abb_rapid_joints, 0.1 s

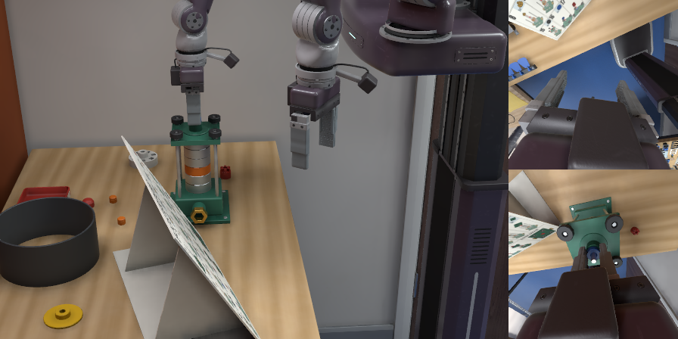R joints -18 50 28 76 1 25 19, 473 -51 234, 0 1 -100, -2 -100 -1, 25. L joints 35 12 42 119 -3 7 -67, 265 335 318, 0 0 -100, -57 -82 0, 94. Torso joints 944. Base. Camera 458 1505 855, -7 -90 -44, -100 8 -1
T_ROB_R: MoveAbsJ [-18.3,50.4,27.7,76.3,0.6,25.3,18.6], vmax, fine, tool0;
T_ROB_R: g_MoveTo 24.7;
T_ROB_L: MoveAbsJ [35.2,12.5,41.7,119.0,-2.5,6.7,-67.5], vmax, fine, tool0;
T_ROB_L: g_MoveTo 94.0;
Set_torso [943.9];
Set_base [0.0,0.0,0.0];

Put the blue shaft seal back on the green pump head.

T_ROB_R: MoveAbsJ [-18.3,50.5,27.8,76.3,0.6,25.2,18.7], vmax, fine, tool0;
T_ROB_R: g_MoveTo 35.7;
T_ROB_L: MoveAbsJ [35.1,12.5,41.7,119.0,-2.5,6.8,-67.4], vmax, fine, tool0;
